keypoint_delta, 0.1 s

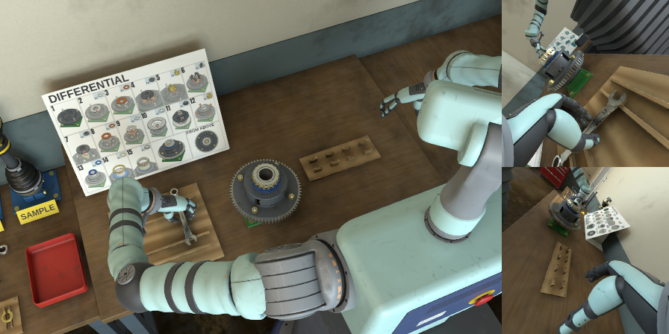R 382 1026 787, -1 100 0, -99 -1 15, 81, tips 13 -8 104, 18 86 105, 4 86 105. L -195 1157 554, 7 100 3, -94 8 -34, 22, tips 13 -22 104, 18 -57 106, 4 -57 105. Base. Camera 1180, -1 85 52, 100 1 0

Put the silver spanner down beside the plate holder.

R500500500495500500504500499t500500501i500500500m500500500 L499500504498499493507499496t500500500i500500500m500501500 B500500500
